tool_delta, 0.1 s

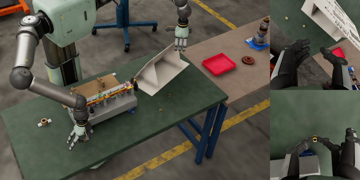R -280 1408 989, -3 100 -2, -88 -4 -46, 9, tips 0 -14 144, 23 89 140, 0 12 145, -23 85 141. L 263 1121 1450, 0 100 -1, 13 1 99, 28, tips 0 24 145, 23 -22 146, 0 -22 146, -23 -23 147. Base. Camera 1438, 0 72 70, 100 0 0

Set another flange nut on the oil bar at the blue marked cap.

R499501466500500490491t500511496i500498501m500483492r500493503 L500500500500500500501t500500500i500500500m500499500r500500500 B500500500
